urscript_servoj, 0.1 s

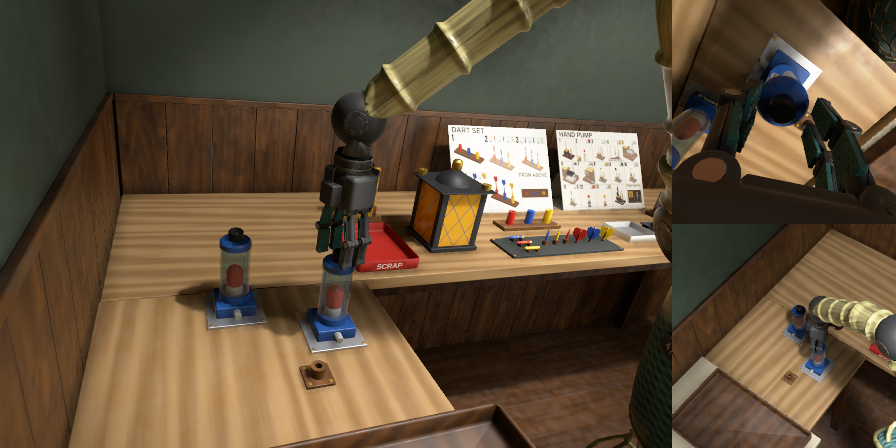R joints 153 -10 1 108 12 -45 134, 705 -140 180, 0 0 -100, -68 73 0, 55. Torso joints 517. Camera 683 576 550, 4 -91 -41, -99 -10 11
servoj([2.6661, -0.1747, 0.0192, 1.8767, 0.2115, -0.7867, 2.3420])
rq_move(131)
set_torso([0.517])

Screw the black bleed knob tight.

servoj([2.6830, -0.1750, 0.0173, 1.8716, 0.2111, -0.8087, 2.3409])
